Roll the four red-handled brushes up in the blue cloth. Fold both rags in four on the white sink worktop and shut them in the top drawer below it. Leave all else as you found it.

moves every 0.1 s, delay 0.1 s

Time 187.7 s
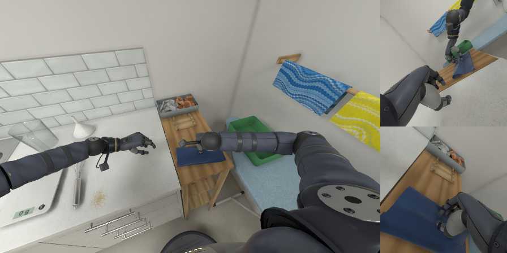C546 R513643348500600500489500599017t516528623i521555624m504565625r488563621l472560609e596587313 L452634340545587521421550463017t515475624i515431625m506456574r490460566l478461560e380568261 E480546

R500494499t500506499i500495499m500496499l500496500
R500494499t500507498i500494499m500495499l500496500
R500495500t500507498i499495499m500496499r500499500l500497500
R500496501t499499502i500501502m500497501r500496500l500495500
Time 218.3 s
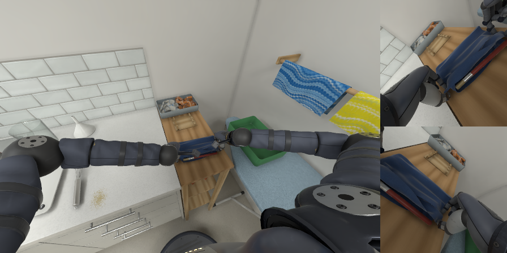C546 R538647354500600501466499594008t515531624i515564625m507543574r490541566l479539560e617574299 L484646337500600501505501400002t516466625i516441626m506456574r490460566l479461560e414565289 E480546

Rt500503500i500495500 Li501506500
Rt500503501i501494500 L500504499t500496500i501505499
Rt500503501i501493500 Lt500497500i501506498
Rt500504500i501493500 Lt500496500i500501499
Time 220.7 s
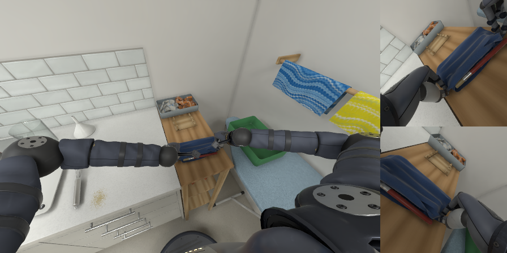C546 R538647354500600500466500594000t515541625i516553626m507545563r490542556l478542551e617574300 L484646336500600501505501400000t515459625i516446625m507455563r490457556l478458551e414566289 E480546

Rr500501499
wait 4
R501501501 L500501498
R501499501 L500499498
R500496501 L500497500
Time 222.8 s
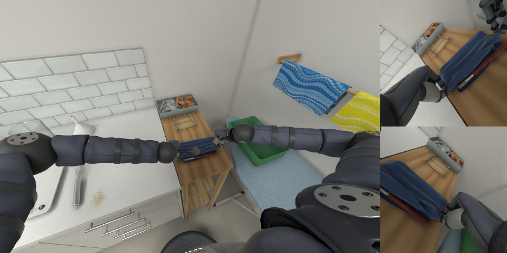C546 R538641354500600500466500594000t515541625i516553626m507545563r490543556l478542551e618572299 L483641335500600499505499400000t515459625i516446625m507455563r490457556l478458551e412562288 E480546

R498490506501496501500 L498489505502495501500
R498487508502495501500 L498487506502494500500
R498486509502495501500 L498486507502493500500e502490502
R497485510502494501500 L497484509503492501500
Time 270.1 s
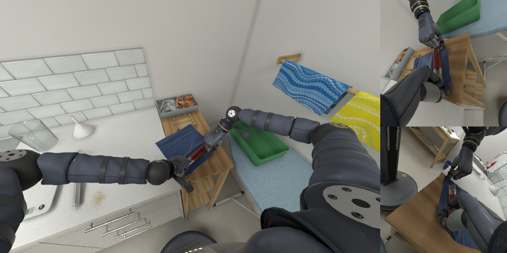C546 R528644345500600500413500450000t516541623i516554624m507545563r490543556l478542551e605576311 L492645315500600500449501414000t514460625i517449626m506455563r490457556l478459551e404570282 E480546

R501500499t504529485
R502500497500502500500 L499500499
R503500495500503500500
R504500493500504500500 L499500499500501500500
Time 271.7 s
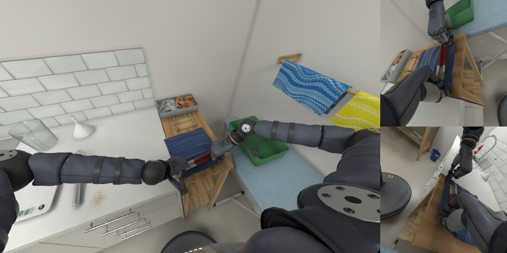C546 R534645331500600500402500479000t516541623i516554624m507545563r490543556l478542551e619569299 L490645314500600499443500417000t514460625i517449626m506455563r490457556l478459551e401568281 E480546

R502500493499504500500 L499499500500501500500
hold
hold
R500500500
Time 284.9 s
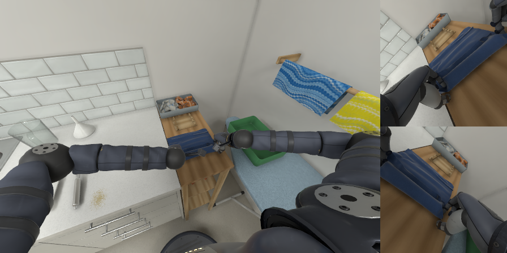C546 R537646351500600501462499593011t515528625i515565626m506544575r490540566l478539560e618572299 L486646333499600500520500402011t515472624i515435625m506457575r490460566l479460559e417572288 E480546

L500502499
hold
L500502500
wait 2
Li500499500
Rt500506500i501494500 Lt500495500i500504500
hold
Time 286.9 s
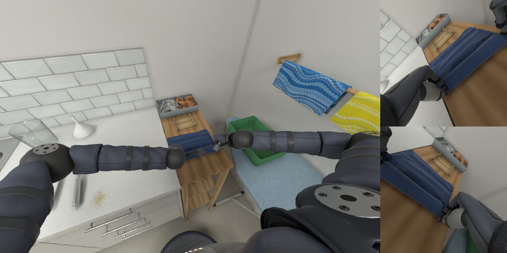C546 R537646351500600501462499593000t515541625i519553626m506544574r490540566l478539559e618572299 L486646333500600500521500402000t515459626i516445626m506457575r490460566l479460559e417572289 E480546

Ri504465479m500500497r500500497l501500497 L500502500t504466482i507536481r500500497
R500502500m500500497r500500497 L500502499t505464480i508537479m500500497r500500497l500500497
Rm500500497r500500497l500500498 L500503499t505463480i507537478m500500497r500500497
R500501500m500500497r500500497l500500498 Lm500500497r500500497l501499498
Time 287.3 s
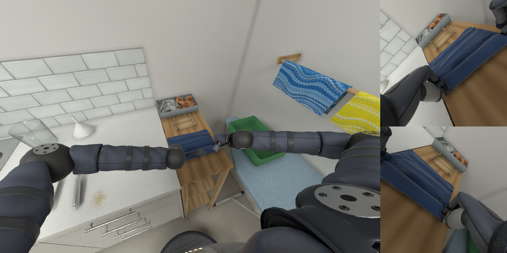C546 R537646351500600501462499593000t512543624i517551626m506544569r490540561l479540555e618572299 L486646333500600500520500402000t514458625i516447626m506456571r490460563l479460556e417572289 E480546

Rm500500497l500500498 L499503500i508537479m500500497r500500497l501499498
Rm500500497r500501497l500501498 Lm500500497r500500497l500499498
Rm500500497l500501498 Lm500500497l500500498
Rm500500497r500501498 Lm500500497r500499497l500500498
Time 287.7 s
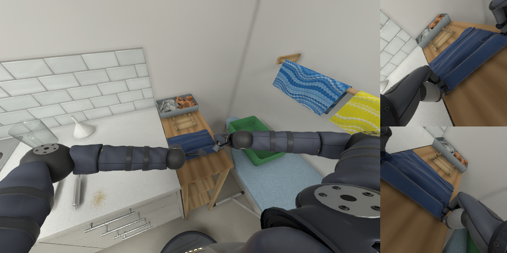C546 R537646351500600501462499593000t512543624i517551626m506544566r490540559l479540553e618572299 L486646333500600500520500402000t514458625i516446626m506456567r490460560l479459554e417572289 E480546

Rm500501498r500501498l500501499 Lm500500497l500499498
Lm500499498
Rr499501499l500501499 Lm500499498r499499499l500499499
Rr499501499
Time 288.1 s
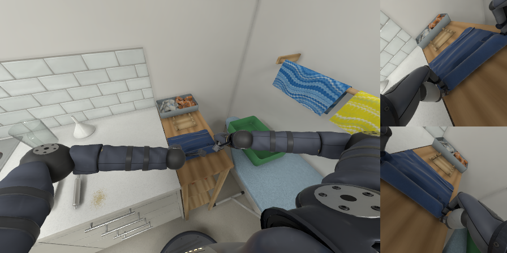C546 R537646351500600501462499593000t512543624i517551626m506545563r490542556l478542551e618572299 L486646333500600500520500402000t514458625i516446626m506455563r490458556l478458551e417572289 E480546

R500502500 Lr500498499
Rr500501500
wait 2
R500499501 L499501500
R500497502499501500500 L499499501
R499495502 L499497502
R499494502 L499496502
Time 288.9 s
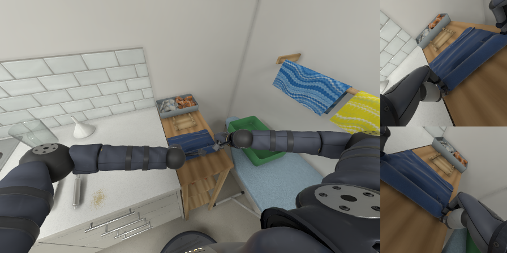C546 R537645351500600500463500593000t512543624i517551626m506545563r490543556l478542551e617572299 L486645333499600500520500402000t510454623i517450625m506455563r490457556l478458551e416572288 E480546

R499494501 L499495501t509468483
R499495501500500499500 L499494501t510475487i504520486
R499495501 L499494501t510476488i504518487
R499495502 L500495501t510476488
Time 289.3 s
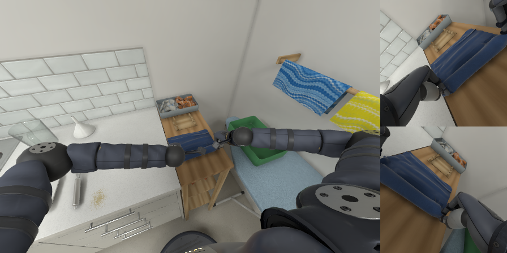C546 R536643351500600500463500593000t512543624i517551626m506545563r490543556l478542551e617571299 L485644334499600499520500402000t508446620i519464619m506454562r490457556l478458551e416571289 E480546

L500497501m500501500
Lt507511504i497485506m500502503r500501502l501501502
Lt510481489i503513491m500502502l500501501
Lt510483492i503513493m500501499r499499498l500499499
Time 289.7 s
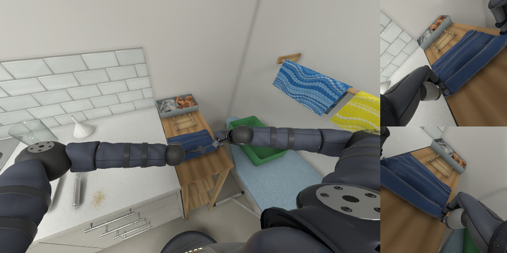C546 R536642352500600500463500593000t512543624i517551626m506545563r490543556l478542551e617571299 L485643334499600499520500402000t508449621i519460621m506455563r490458557l479459552e416570289 E480546

Lt508486494i502510494r499500498l500500499
L500499500t507497500i501499499m500501501r500501500l500501500
L500498499t506515504i499482503m500503505r500501504l501501503
L501497499500499499500t505527505i499472504m500504509r500503507l501502507
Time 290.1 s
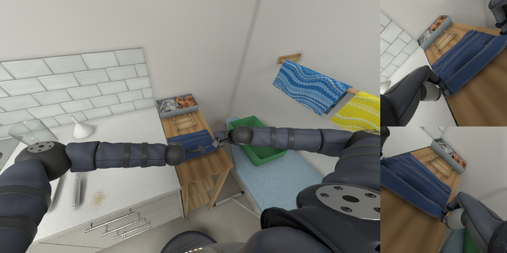C546 R536642352500600500463500593000t512543624i517551626m506545563r490543556l478542551e617571299 L485642334499600500521500402000t509448621i520462619m506455563r490458556l478459551e416570288 E480546

L501497498t503527505i498470505m500501509r500501508l501501505
L501496498t504521504m500500506
L500496499501500500500i498492501m500499504r500499503l500500502
L500497499t501502500r500500502
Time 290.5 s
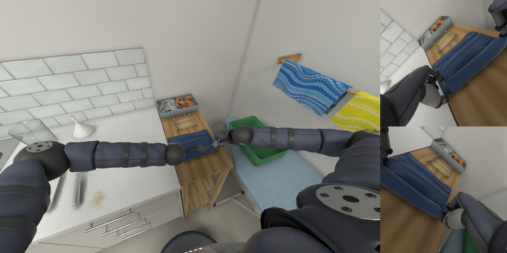C546 R536642352500600500463500593000t512543624i517551626m506545563r490543556l478542551e617571299 L486641334500600500521500402015t513474626i518431624m506457573r490460565l479460557e416570289 E480546

L500498499i498500500
L501498499t501500499l500500501
Li499501501
hold
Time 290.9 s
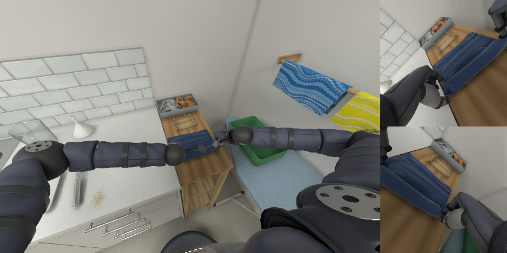C546 R536642352500600500463500593000t512543624i517551626m506545563r490543556l478542551e617571299 L486640333500600500521500402016t514475625i516431624m506457575r490460566l478461559e415570288 E480546

Lt501500500i499501501
hold
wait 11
L499502500t500495499i500504499
L498504499t501490498i501509498m500500498r500500498l501500499
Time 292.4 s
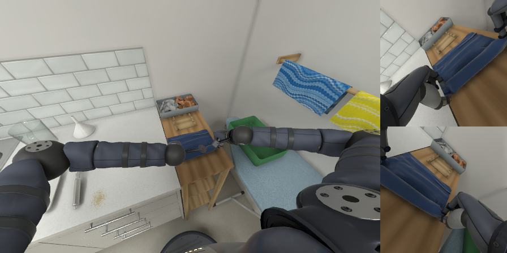C546 R536642352500600500463500593000t512543624i517551626m506545563r490543556l478542551e617571299 L486640333500600500521500402015t515474625i515432625m506457575r490460566l478461559e415570289 E480546

L497506499499501500500t500496499i500504499m500500499r500500499l501500500
L497506499t501492498i501507498m500500498r500500498l500500499
L497507499t499504501i499497501m500500501r500500501l500500501
L499508499e501501500
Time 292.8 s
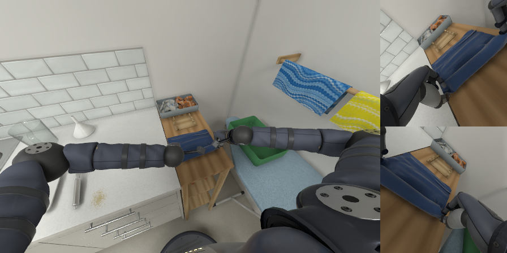C546 R536642352500600500463500593000t512543624i517551626m506545563r490543556l478542551e617571299 L485643333500600499520499402003t516466623i516439624m506457573r490460565l479461559e415571288 E480546

L500508499
L500506500t500502500
hold
R500499500 L500501500
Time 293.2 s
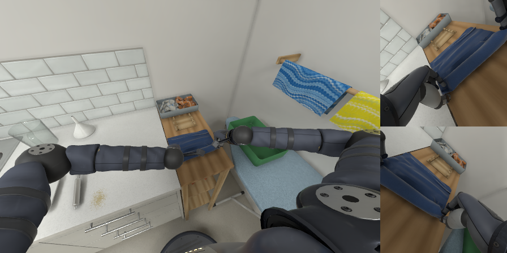C546 R536643352500600500463500593000t512543624i517551626m506545563r490543556l478542551e617571299 L485646333500600499521499402011t515472624i515434625m506457574r490460566l479461560e415572288 E480546

hold
hold
hold
hold
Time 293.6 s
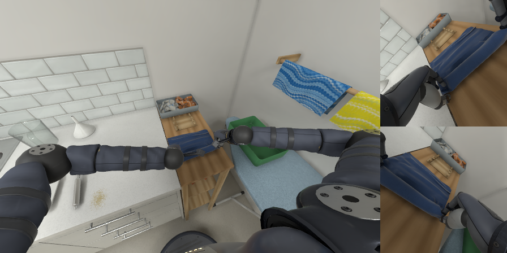C546 R536642352500600500463500593000t512543624i517551626m506545563r490543556l478542551e617571299 L485646333500600499520499402011t515472624i515434625m506457574r490460566l479461560e415572288 E480546

L499501500
L499502500
hold
L500501499
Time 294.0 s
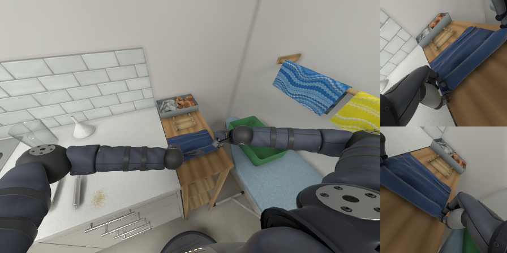C546 R536642352500600500463500593000t512543624i517551626m506545563r490543556l478542551e617571299 L485646333500600499521499402011t515472624i515434625m506457574r490460566l479461560e415572288 E480546

hold
L500502500
L500502500
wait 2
Lt500495500i500504500
hold
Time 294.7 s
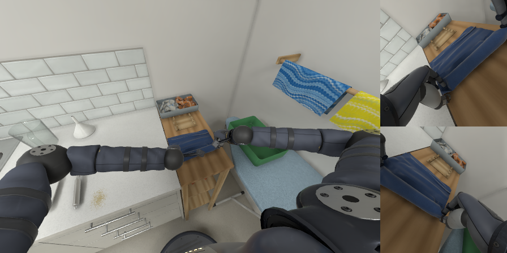C546 R536642352500600500463500593000t512543624i517551626m506545563r490543556l478542551e617571300 L485647333500600500521500402011t515472624i515435625m506457574r490460566l479461560e415573288 E480546

L500502500i500504500
Lt500496500i500505500
Lt500496500
Lt500496500i501505500
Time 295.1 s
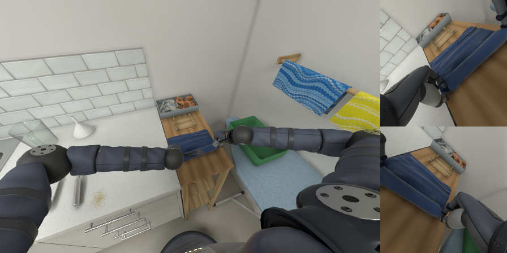C546 R536642352500600500463500593000t512543624i517551626m506545563r490543556l478542551e617571300 L485646333500600500521500402003t515466624i515439626m506457574r490460566l479461560e415573288 E480546

Lt500496500i501506500
Lt500496500i501506500
Lt500496500i501506500
Lt500496500i501507499
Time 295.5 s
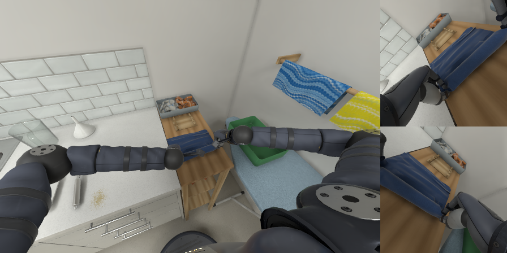C546 R536642352500600500463500593000t512543624i517551626m506545563r490543556l478542551e617571300 L485646333500600500521500402000t515462624i516444626m506457574r490460566l479461560e415573288 E480546

Lt500495500i501507498
L500503499t500494500i500504499
Li500505498
Lt501488495i502514495m500500499r500500498l500500499
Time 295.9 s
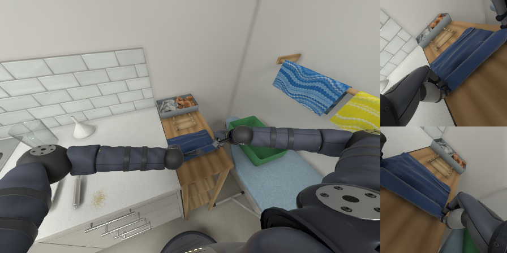C546 R536642352500600500463500593000t512543624i517551626m506545563r490543556l478542551e617571300 L485646333500600500521500402000t515460626i516445626m506457574r490460566l479461560e415573288 E480546

Lt502480491i504524490m500500497r500500497l500500497
Lt503475488i505529487r500500497l501500497
L500502499m500500497r500500497
Lm500500497r500500497l501499498
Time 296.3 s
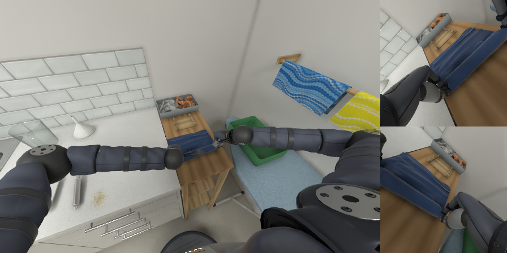C546 R536642352500600500463500593000t511543624i517551625m506545563r490543556l478542551e617571300 L485646333500600500521500402000t515461625i517447626m506457571r490460563l479461557e415573288 E480546

Lm500500497r500500497l500500498
L500502500m500500497r500500497l500500498
Lm500500497r500500497l500500498
Lm500500497l500499498
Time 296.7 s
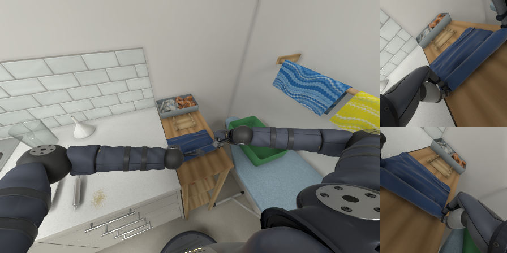C546 R536642352500600500463500593000t511543624i517551625m506545563r490543556l478542551e617571300 L485646333500600500521500402000t515461625i517447626m506457568r490460560l479460555e415573288 E480546

L500503500i504526488m500500497r500499498l500499498
L500503501l500499498
L500502501m500499498r500499499
Lr499499499l500499499
Lm500499499
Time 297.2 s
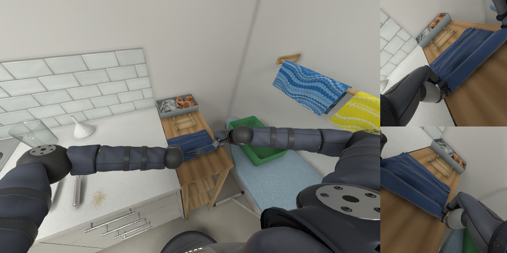C546 R536642352500600500463500593000t511543624i517551625m506545563r490543556l478542551e617571300 L485646334500600499520499402000t515461625i517448626m506456563r490458557l478458551e415573288 E480546

Lr500499499
Lr500498499
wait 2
L500499501
L500498501
L500497502
L500495501501500500500
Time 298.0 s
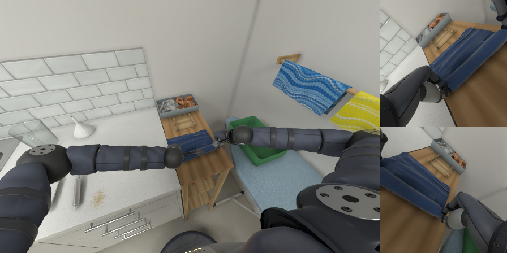C546 R536642352500600500463500593000t511543624i517551625m506545563r490543556l478542551e617571299 L485646334500600499520499402000t515461625i517448626m506455563r490457556l478458551e415572288 E480546

L500494501
L500495501
L500495501
L500496501
